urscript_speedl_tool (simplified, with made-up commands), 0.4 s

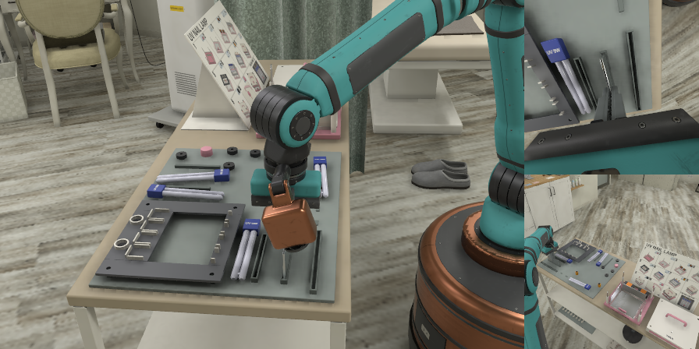R 17 549 768, 0 100 0, 99 0 -15, 3. Camera 610, -2 48 87, 100 5 0

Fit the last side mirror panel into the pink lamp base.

speedl(in_tool([0.044, -0.002, -0.122, 0.00, 0.00, 0.00]), a=5)
rq_move(255)
